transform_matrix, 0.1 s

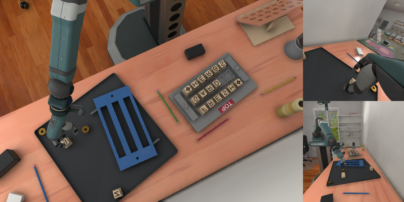R 574 537 864, -9 33 -94, 94 34 3, 29, tips 15 17 125, 15 77 126, 6 44 74. Base. Camera 340 768 1849, -10 -22 -97, -90 44 0
matrix: -0.331 0.939 -0.093 0.574 0.878 0.343 0.334 0.537 0.346 0.029 -0.938 0.864; gripper: 0.029; thumb: 0.015 0.017 0.125; index: 0.015 0.077 0.126; middle: 0.006 0.044 0.074
base: 0.000 0.000 0.000

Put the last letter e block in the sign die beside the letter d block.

matrix: -0.268 0.961 -0.075 0.604 0.885 0.276 0.374 0.527 0.380 0.034 -0.924 0.834; thumb: 0.015 0.016 0.125; middle: 0.006 0.044 0.073
